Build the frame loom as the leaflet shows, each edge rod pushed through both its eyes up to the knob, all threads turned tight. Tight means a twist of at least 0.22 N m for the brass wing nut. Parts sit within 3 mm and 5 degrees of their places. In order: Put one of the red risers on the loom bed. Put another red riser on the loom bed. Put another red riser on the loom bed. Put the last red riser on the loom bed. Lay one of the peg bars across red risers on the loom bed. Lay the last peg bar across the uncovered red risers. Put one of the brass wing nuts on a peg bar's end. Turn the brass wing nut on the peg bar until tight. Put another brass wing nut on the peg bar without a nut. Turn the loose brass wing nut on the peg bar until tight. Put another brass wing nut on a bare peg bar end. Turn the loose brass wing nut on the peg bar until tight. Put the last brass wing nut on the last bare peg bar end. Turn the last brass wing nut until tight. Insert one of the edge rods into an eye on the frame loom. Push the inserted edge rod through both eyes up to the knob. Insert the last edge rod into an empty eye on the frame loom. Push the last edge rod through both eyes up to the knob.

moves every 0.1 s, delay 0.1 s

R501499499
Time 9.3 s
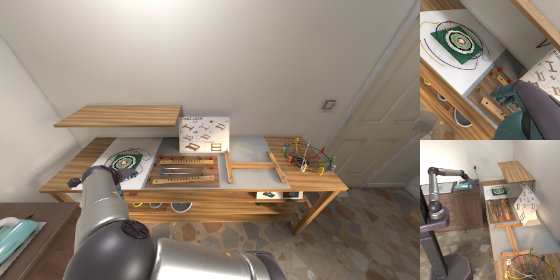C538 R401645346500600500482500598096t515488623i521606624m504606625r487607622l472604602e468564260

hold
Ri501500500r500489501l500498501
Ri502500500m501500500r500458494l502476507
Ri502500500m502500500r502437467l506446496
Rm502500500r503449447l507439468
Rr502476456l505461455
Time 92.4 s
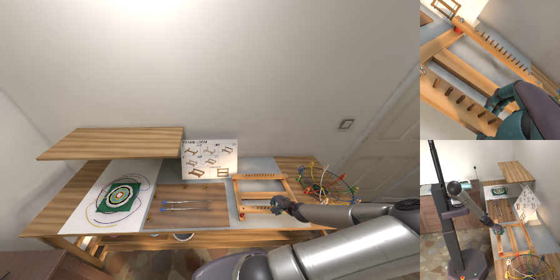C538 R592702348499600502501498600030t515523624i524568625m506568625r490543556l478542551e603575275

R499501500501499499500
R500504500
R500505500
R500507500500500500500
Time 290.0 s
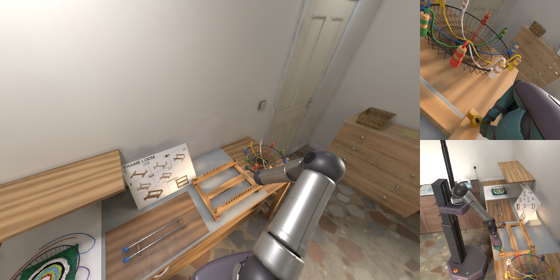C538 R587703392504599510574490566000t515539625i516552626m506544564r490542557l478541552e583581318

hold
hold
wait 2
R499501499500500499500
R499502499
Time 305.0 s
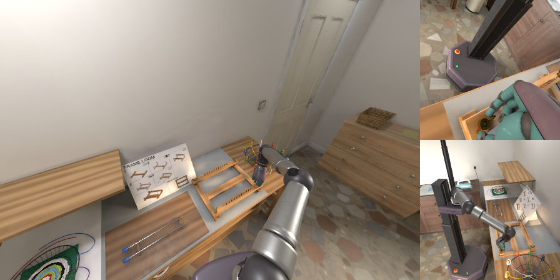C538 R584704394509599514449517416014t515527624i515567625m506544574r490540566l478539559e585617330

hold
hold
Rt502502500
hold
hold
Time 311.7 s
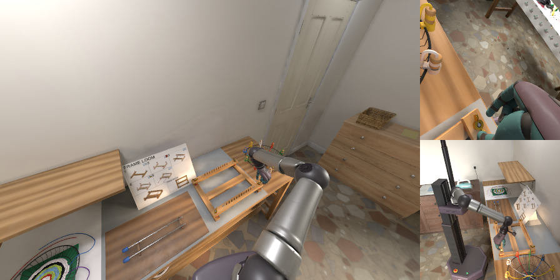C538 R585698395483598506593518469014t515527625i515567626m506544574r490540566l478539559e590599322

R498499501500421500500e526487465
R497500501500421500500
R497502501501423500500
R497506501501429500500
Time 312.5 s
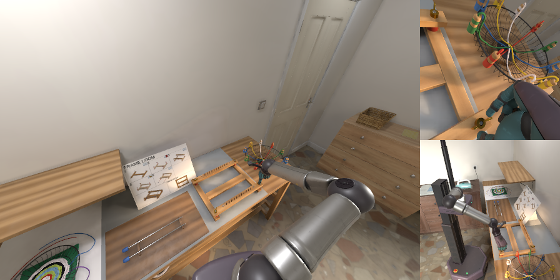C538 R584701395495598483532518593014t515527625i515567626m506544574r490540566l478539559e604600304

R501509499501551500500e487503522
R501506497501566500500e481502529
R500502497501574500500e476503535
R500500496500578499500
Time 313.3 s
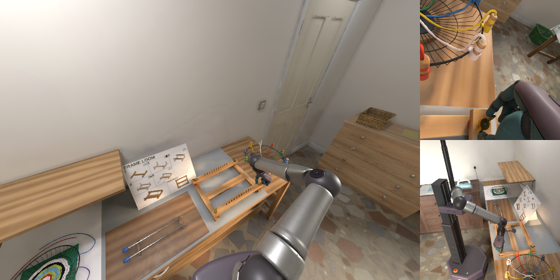C538 R585704394483598504597518483014t514526625i515567626m506544574r490540566l478539559e591606323

R497500496499580500500
R497499497499579500500
R496499497500578500500t502502500
R497499498500578500500
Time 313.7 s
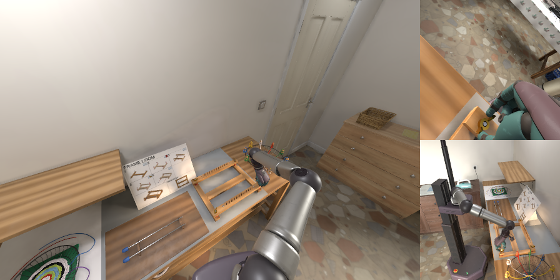C538 R584704394492598515547517414014t514526624i515567625m506544574r490540566l478539559e586615329

R497499498500579500500
R497499499500579501500
R498499499500563501500i499499501
R499499499500539500500
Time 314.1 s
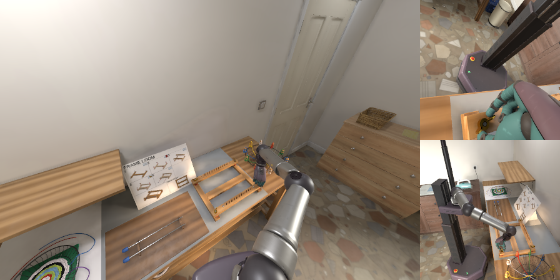C538 R584704394507598516463518409014t515526624i515566625m506544574r490540566l478539559e588622328

R499499499500517500500
Rt502503500
hold
Ri500500499
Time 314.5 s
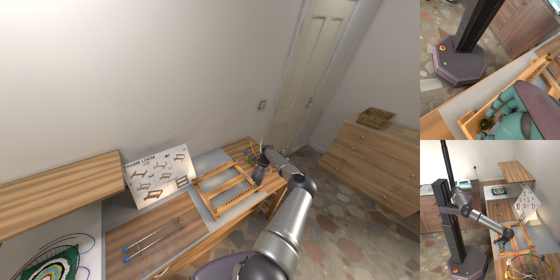C538 R584704394510599514443517420013t515527624i515566626m506544574r490540566l478539559e589622328

R500499499500497500500
R501498498500478500500
R501496498500454500500
R502492498500433500500
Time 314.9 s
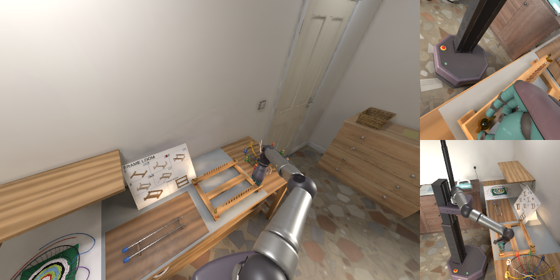C538 R584704394508598515452517414012t515528625i515566625m506544574r490540566l478539559e587621329

R502488499500424500500t500501500
R502485499500421500500t499499500
R502485499500421499500t499498500
R502487500500421499500t499498500
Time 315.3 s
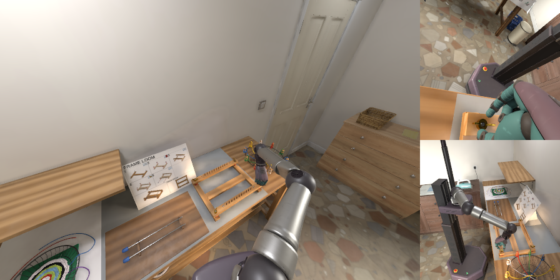C538 R584701394494598517531518407011t516529624i515566625m506544574r490540566l478539559e587612328

R501490501500421499500
R501494501500421500500
R500496501500421500500e522477471
R500498501500421500500e525482467
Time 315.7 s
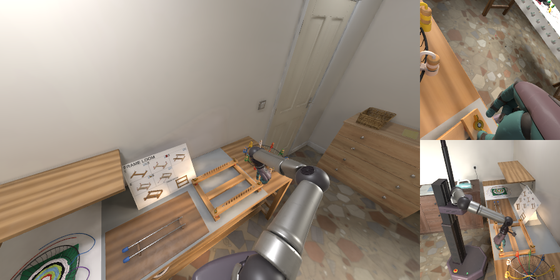C538 R585698395483598506592518466013t515527624i515566625m506544574r490540566l478539559e592602321

R498499501500421500500
R498500501500421500500
R497501501500422500500e527500462
R498504501501427500500e523505468
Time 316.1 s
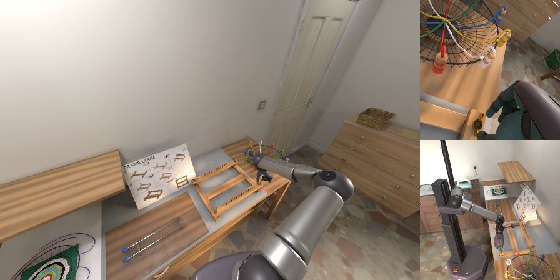C538 R585698395484598490584518550013t515527624i515566625m506544574r490540566l478539559e600599310

R498508501502434500500e517506476
R499511501502448500500e512508484
R500512500501482500500e501503500
R501512500501517500500e492498512
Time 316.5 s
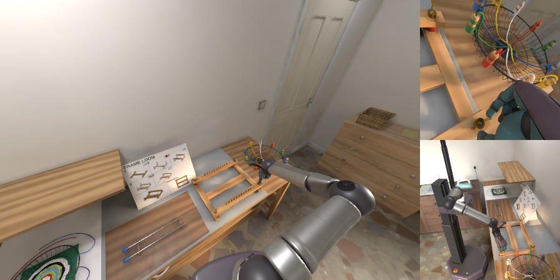C538 R584701395495598483531518593013t515527624i515566625m506544574r490540566l478539559e604601304

R501510499500545500500e484495523
R500506498501562500500e479497530
R501503497501572500500
R501500496501578499500
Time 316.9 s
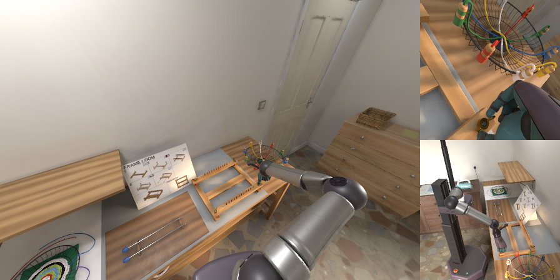C538 R584704395487598487569518570013t515527624i515566625m506544574r490540566l478539559e599600312

R500500495500580499500
R499500495499580499500i500501501
R498500495499580500500e477524531
R498499495499580500500
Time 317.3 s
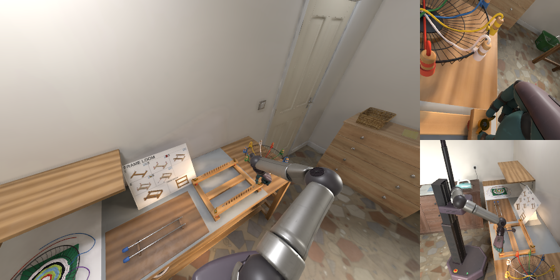C538 R585704395482598502598518490014t514526624i515566626m506544574r490540566l478539559e590603323

R497499496499580500500t502501500
R497499497499580500500t502502500
R497500497499580501500
R497499498500580501500
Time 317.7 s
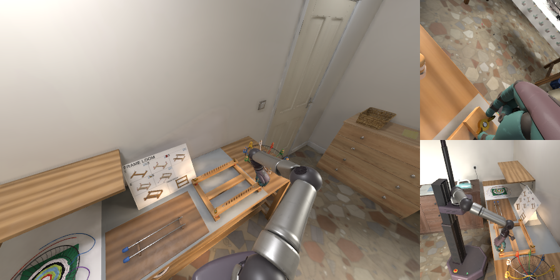C538 R585704394491598515554517418014t514527625i515567626m506544574r490540566l478539559e585613330

R497500498500580501500i500500499
R497500499500580501500t503502499
R497500500500571501500
R499499500500548501500
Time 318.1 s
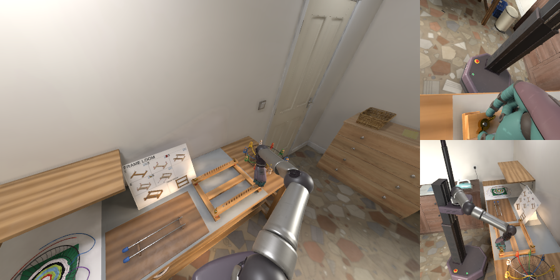C538 R584705394506598517470518406013t514527624i515567625m506544574r490540566l478539559e586620329

Rt503501500
hold
hold
hold
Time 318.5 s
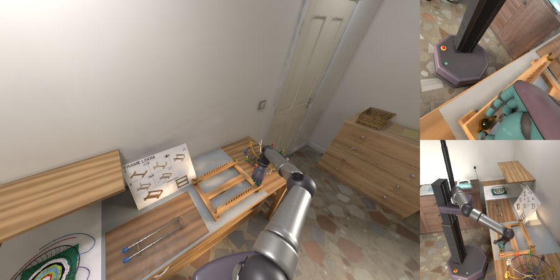C538 R584705394511598514443518420013t515527624i515567625m506544574r490540566l478539559e588621328

R500497498500476500500
R501495498500451500500
R501491498500430500500t503500501
R502487499500423500500t501500500
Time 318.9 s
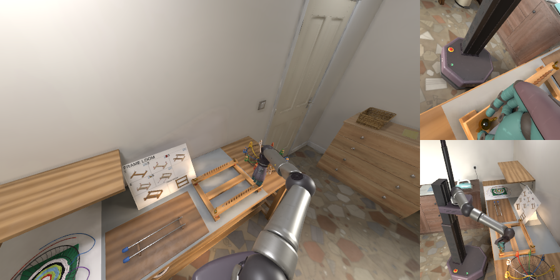C538 R584704394506598517469518406013t517528624i515567625m506544574r490540566l478539559e585618330

R502485499500421500500t499499500
R502485499500421500500t498499500
R501488500499421500500
R501491500499421499500
